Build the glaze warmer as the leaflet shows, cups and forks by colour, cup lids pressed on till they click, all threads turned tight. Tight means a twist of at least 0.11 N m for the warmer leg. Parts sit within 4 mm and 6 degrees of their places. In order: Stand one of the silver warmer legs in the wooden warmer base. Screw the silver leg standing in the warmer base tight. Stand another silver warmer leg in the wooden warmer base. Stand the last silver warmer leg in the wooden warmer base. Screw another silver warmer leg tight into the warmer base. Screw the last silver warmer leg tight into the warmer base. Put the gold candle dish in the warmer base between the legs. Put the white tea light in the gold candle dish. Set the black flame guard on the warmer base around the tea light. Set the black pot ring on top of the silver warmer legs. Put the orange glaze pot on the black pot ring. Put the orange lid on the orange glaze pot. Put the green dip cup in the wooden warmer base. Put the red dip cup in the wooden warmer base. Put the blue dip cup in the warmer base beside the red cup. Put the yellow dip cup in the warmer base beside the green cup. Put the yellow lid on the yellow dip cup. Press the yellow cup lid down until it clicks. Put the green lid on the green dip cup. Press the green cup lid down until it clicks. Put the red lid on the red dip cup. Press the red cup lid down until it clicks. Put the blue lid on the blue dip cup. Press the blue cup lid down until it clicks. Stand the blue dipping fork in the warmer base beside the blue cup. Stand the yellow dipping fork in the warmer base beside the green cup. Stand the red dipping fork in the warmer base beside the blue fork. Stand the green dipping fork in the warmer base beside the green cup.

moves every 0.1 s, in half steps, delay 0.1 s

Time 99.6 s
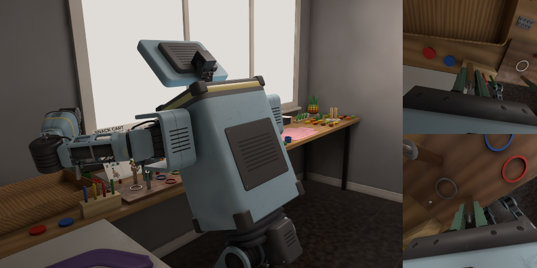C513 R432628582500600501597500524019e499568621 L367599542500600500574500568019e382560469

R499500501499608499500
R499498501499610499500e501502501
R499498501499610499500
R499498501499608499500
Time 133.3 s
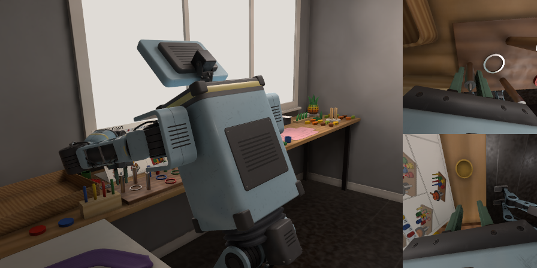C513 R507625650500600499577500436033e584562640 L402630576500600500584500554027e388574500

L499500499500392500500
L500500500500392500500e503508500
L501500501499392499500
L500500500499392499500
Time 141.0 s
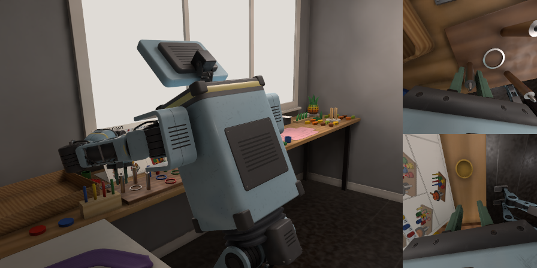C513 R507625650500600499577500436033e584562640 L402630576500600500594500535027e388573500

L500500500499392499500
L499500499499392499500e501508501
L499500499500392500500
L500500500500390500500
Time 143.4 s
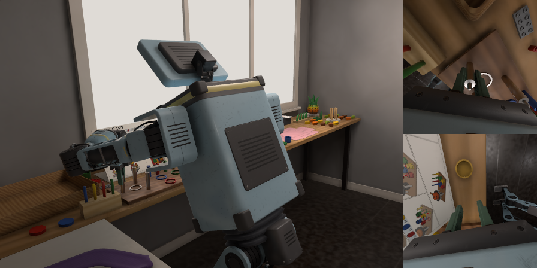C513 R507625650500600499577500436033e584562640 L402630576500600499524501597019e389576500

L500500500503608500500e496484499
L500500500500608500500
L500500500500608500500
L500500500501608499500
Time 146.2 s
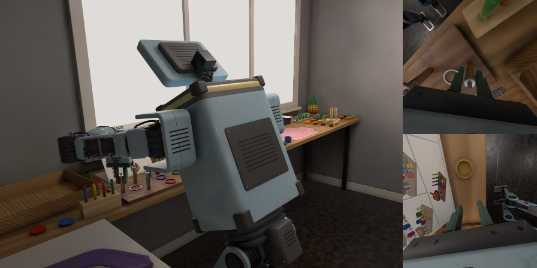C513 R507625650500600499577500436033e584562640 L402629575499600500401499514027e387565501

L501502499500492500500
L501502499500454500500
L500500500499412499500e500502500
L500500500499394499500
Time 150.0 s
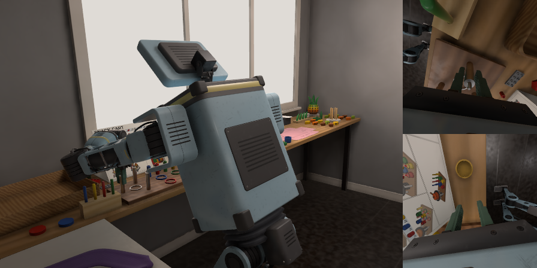C513 R507625650500600499577500436033e584562640 L402629575500600500421500561020e390580500

L500500500500508500500
L500500500500542500492
L500500500500580500500e496484502
L499500501500596500500
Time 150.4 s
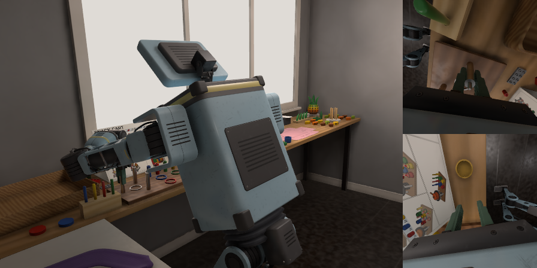C513 R507625650500600499577500436033e584562640 L402629575500600500430500572019e389579500

L499500501500598500500
L500500500501600501500
L500500500501602501500e496486499
L500500500500600500500
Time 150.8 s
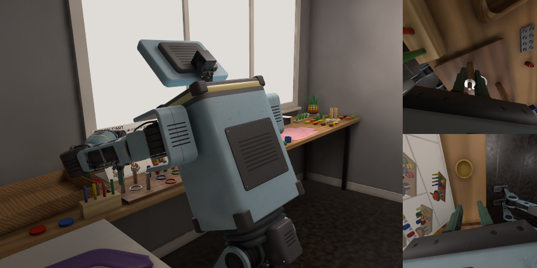C513 R507625650500600499577500436033e584562640 L402630575500600500497500600019e389577500

L500500500501600501500
L500500500501600501500
L500500500501600499500e496486499
L500500500501600499500
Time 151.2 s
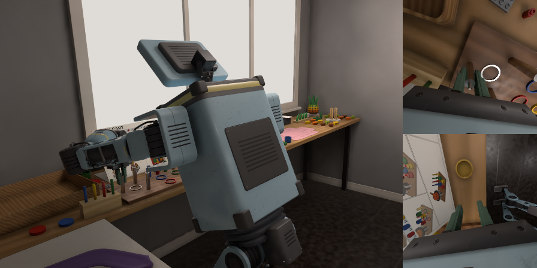C513 R507625650500600499577500436033e584562640 L402630576500600499567501575019e388574500

L500500500501600499500
L500500500501602499500
L500500500503600500500e497486500
L500500500501600499500
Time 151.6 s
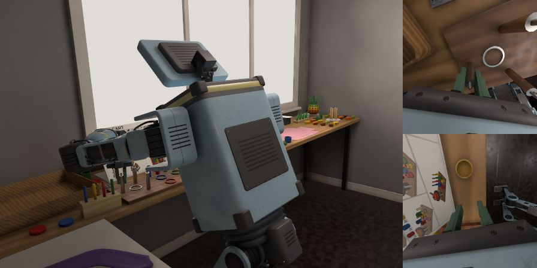C513 R507625650500600499577500436033e584562640 L402630576500600499600500508019e388572501

L500500500501600499500
L501500499501602499500
L501500499501602499500
L500500500500602500500e497488500
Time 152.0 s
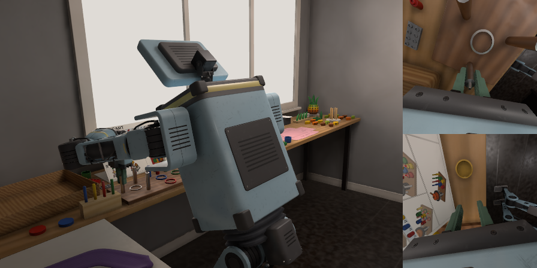C513 R507625650500600499577500436033e584562640 L402630576499600500578500437020e387570500

L501500501500594500500
L503500500500560500500
L500500500
hold
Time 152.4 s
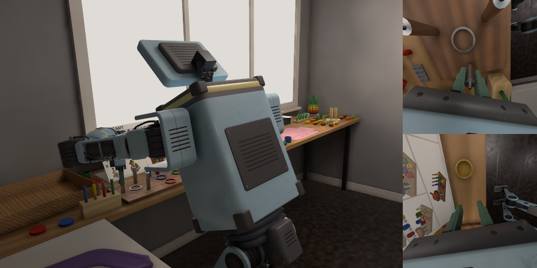C513 R507625650500600499577500436033e584562640 L402630576499600500527500404020e387569501

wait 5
L499502499
hold
hold
L499502499500502500514
hold
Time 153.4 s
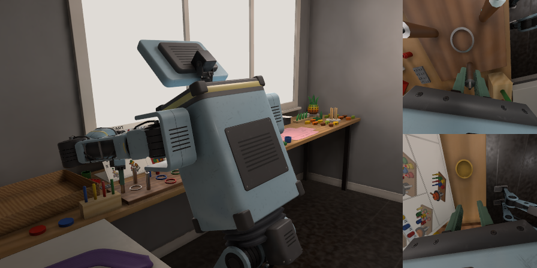C513 R507625650500600499577500436033e584562640 L402630576500600500525500403020e387569501

hold
hold
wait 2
R503502506500494500503 L500482500
R510506512500486500510 L500462500
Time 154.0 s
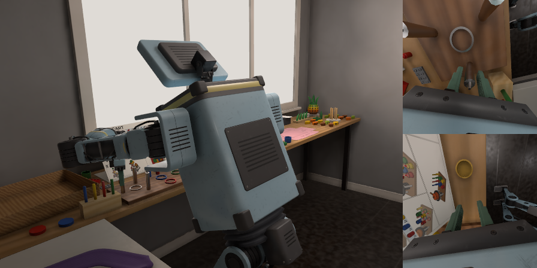C513 R507625650500600499577500436033e584562640 L402630575500600500524500403033e387569500

R517510519500480500500 L500442500
R523514525501474499507 L499432499500498500500
R525514529501470499500 L490428490500486500500e493458490
R525516529500466500508 L478432479499474499500e491462480
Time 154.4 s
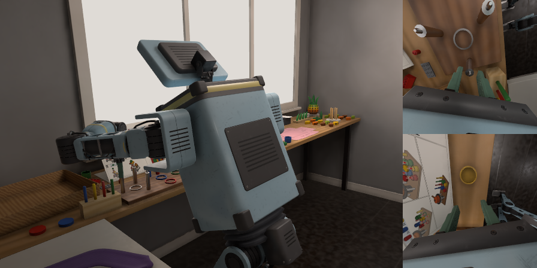C513 R510626654500600500586500448050e586563640 L402618575500600500525500403033e386564500

R526516528500466500500 L461456463499470499500e488478461
R526516528500468500506 L445482448500468500500
R523512528500470500500 L435496438500468500500
R522510526500472500503 L430502434500468500500
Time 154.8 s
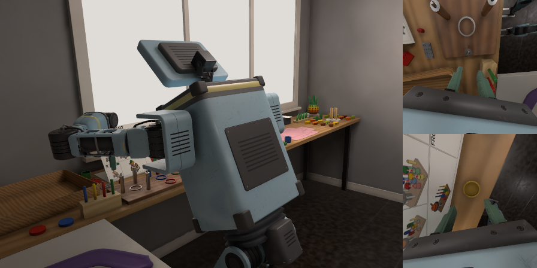C513 R516630660500600500596500471064e589563638 L394608568500600500545500411033e383558492

R518510522500478500500 L429508432499470499500
R512508514500484500500 L430508434500470500500
L433506437500470500500e500496439
R501500501 L439506442500474500500e502494449
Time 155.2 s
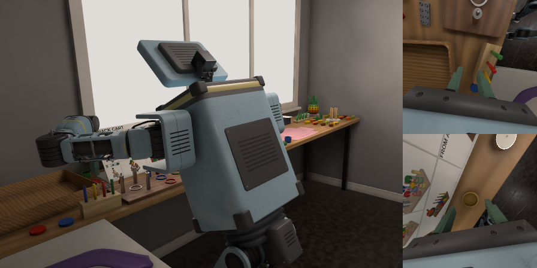C513 R520632665500600499599500488067e591563638 L378609553500600500565500424033e382559476

L454506456500480500500e502496463
L470506471500486500500
L484500488
L496500496
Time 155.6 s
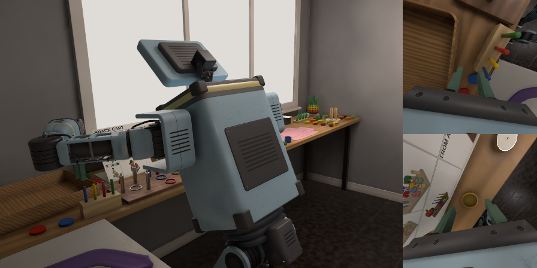C513 R520632665500600500599500489067e591563638 L368610543501600501576500436033e382559467

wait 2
L500500500
hold
R500502500
R499514499
R500526497
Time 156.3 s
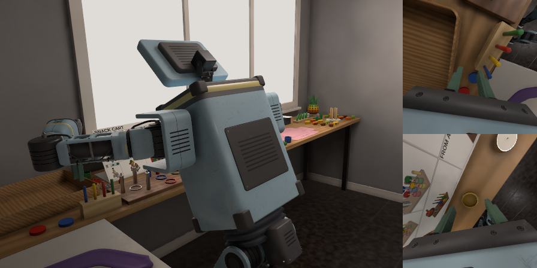C513 R520632665500600500599500489067e591563638 L367610542500600500577500436033e382559466

R500538497501500501500
R500544497
R501538499
R501528499
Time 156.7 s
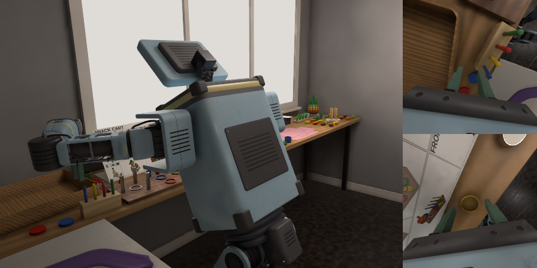C513 R520640664500600500599500489067e590565638 L367610542500600500577500436033e382559467

R500514500
hold
hold
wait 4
R500500500500500500476
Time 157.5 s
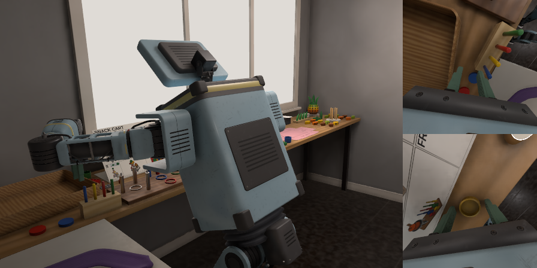C513 R520644664500600500599500489067e589566638 L367610542500600500577500436033e382559467

hold
hold
hold
hold
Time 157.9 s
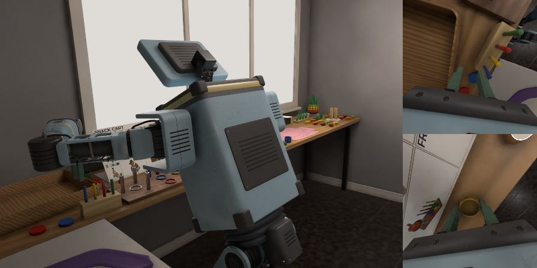C513 R520644664500600500599500489046e589566638 L367610542500600500577500436033e382559467

hold
R499480499500496500500
R493460493500492500500
R471446478500488500500
R450442463500482500500
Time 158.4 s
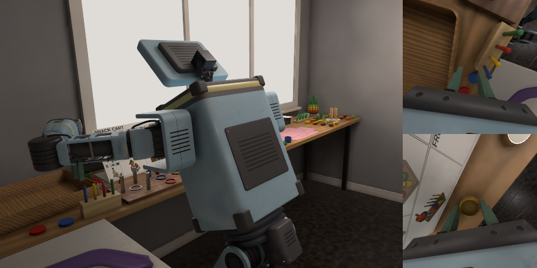C513 R519638663500600500600500493046e590565638 L368610542500600500577500436033e382559467

R431452451500478500500e455492518
R418470441499476499500e437494523
R414484437499476499500e427504522
R414494437500480500500
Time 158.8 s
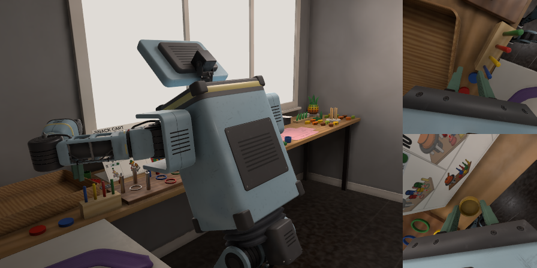C513 R503629652500600500599500510046e581564641 L367610542500600500577500436033e382559467

R415498436500482500500
R415498436500482500500
R414496437499480501500
R414496437499480501500
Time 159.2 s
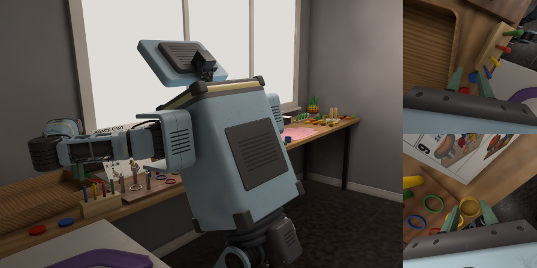C513 R484628638501600500597499524046e563566644 L367610542500600500577500436033e382559467

R414498437499482501500
R414498437501482501500e405500490
R414496437501482501500
R415496436500482500500
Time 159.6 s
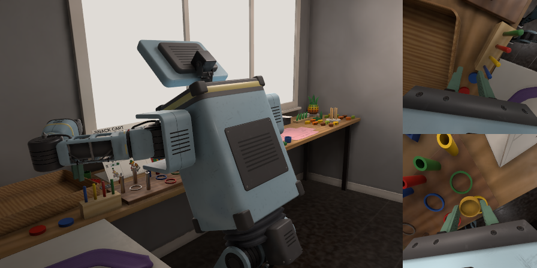C513 R465627624500600501592500538046e543568643 L367610542500600500577500436033e382559467

R415498436499482501500
R414498437499480501500
R414498437500480500500
R414498437500482500500
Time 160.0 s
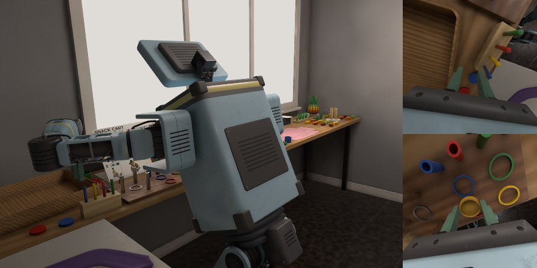C513 R446627610500600500586500551046e522569636 L367610542500600500577500436033e382559467

R415498436500482500500
R416498437500482503500
R419498440500482503500
R424498444500482500500
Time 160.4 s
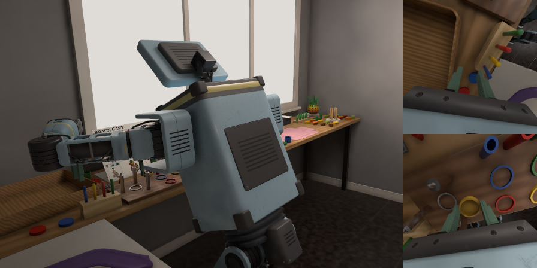C513 R427626596500600500578500563046e502569624 L367610542500600500577500436033e382559467

R441498458500486500500
R461498471501492501500
R481500488
R494500497
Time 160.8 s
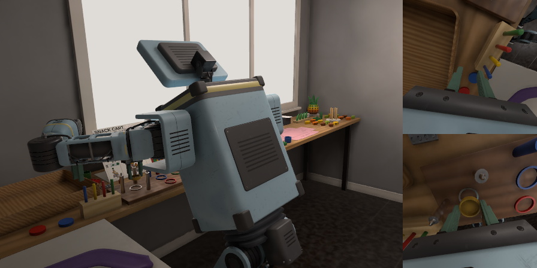C513 R416626587500600501572499569046e490568611 L367610542500600500577500436033e382559467

hold
hold
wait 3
R500516500
R497532500499498499500
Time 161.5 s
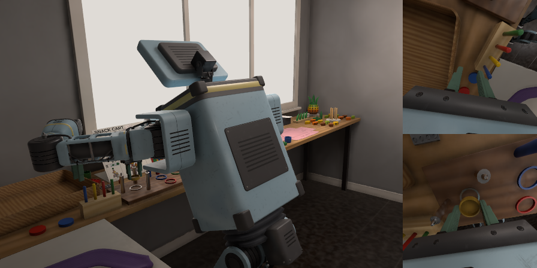C513 R416626587500600501572500569046e490568610 L367610542500600500577500436033e382559467

R497540500
R499538501499500501500
R501530501
R501520501
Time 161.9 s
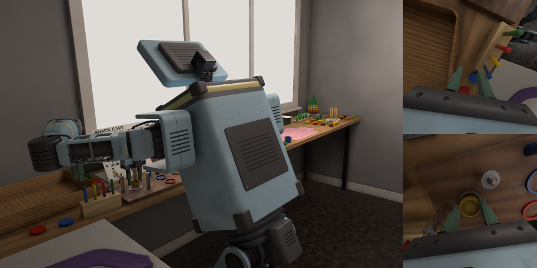C513 R415634587500600500572500570046e489572608 L367610542500600500577500436033e382559467

R500516500
R500516500
R500510500
hold
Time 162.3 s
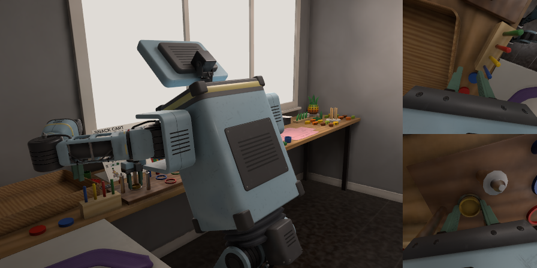C513 R415638588500600500572500570046e490574608 L367610542500600501577500436033e382559466

hold
R500502500500500500510
hold
hold
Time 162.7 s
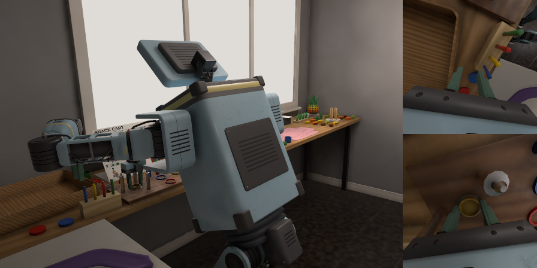C513 R415638587500600500572500570054e490574608 L367610542500600501577500436033e382559467

hold
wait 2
R500480500
R503456503500504500500
R516434515500510500500
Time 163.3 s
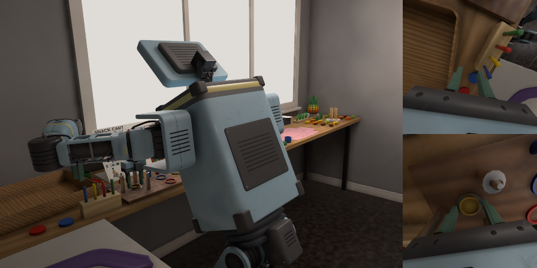C513 R415635587500600500572500569056e490573608 L367611542500600500577500436033e382559467

R538430530500514500500
R561454547500514500500
R578482560500514500500
R587500569499514499500
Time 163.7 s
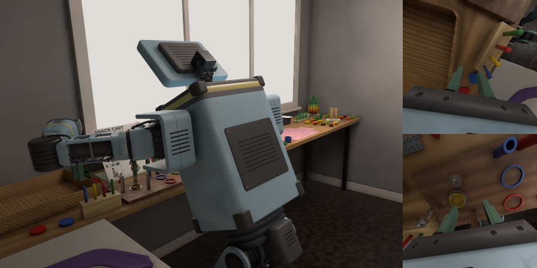C513 R425624595499600500579500562056e497567619 L367610542500600501577500436033e382559466

R587504569499514499500
R587506569500514497500
R585506567501512499500
R588506567500512500500
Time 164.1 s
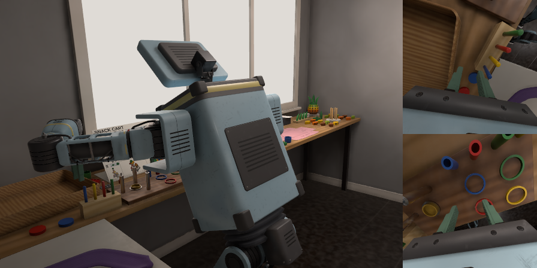C513 R444625610500600500585500553056e516567633 L367610542500600501577500436033e382559466

R588506567500512500500
R587506569500514497500
R585506567500514497500
R585504567500512500500
